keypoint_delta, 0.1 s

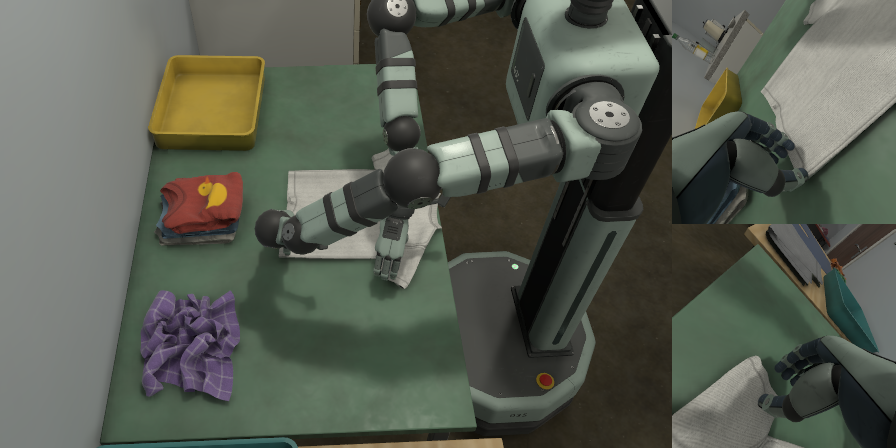R 108 1102 761, -1 100 1, -27 0 -96, 30, tips 13 18 105, 17 60 105, 3 61 105, -11 61 102. L -107 1104 820, -1 100 1, 4 1 -100, 24, tips 13 -21 105, 17 -57 106, 3 -58 106, -11 -58 102. Base. Camera 1920, -1 79 62, 100 1 0

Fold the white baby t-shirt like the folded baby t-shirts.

R500500500t500500500i500500500m500500500r500500500 L500500503500500504500500495t500500500i500500499m499500500r500501500 B500500500
